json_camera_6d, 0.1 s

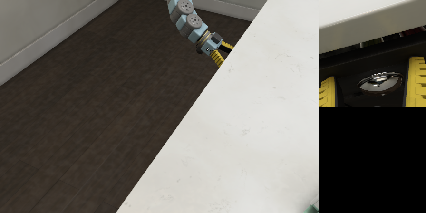R 294 -179 1468, 77 64 2, -48 59 -65, 92. Base. Camera 1677, 0 -74 -67
{"arm": {"position": [0.294, -0.179, 1.468], "rotation": [0.429, -0.489, -0.760, -0.478, 0.591, -0.650], "gripper": 0.092}, "base": [0.000, 0.000, 0.000]}

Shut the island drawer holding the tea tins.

{"arm": {"position": [0.311, -0.174, 1.460], "rotation": [0.412, -0.506, -0.758, -0.478, 0.588, -0.653], "gripper": 0.092}, "base": [0.000, 0.000, 0.000]}
